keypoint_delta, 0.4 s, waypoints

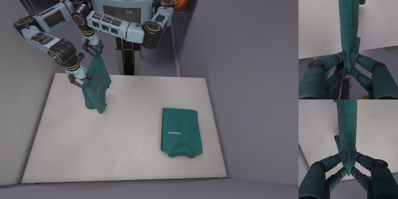R -273 650 390, 2 100 0, 99 -2 -14, 2, tips 18 -8 131, 19 11 131, -19 10 132, -19 -8 131. L -244 651 594, 2 100 -1, -99 2 14, 2, tips 19 8 130, 19 -10 130, -19 -7 131, -19 11 130. Base. Camera 1056, 8 90 43, 100 -9 0

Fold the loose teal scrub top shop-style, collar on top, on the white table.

R506493493520501496509499491t500527482i500459468m500459467r500538469 L541492485520500496509498491t500475484i500538471m500537469r500462472 B500500500
